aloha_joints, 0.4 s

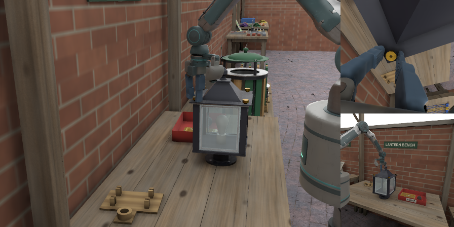R joints 14 38 100 0 41 -74, 582 -132 304, 1 0 -100, -87 50 -1, 32. Torso joints 327. Base. Camera 169 1272 684, 34 -90 -29, -94 -35 -1
[0.237, 0.667, 1.744, 0.007, 0.719, -1.288, 0.36, 0.327, 0.000, 0.000, 0.000]

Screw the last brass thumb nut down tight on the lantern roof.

[0.261, 0.672, 1.735, 0.006, 0.724, -2.296, 0.36, 0.327, 0.000, 0.000, 0.000]
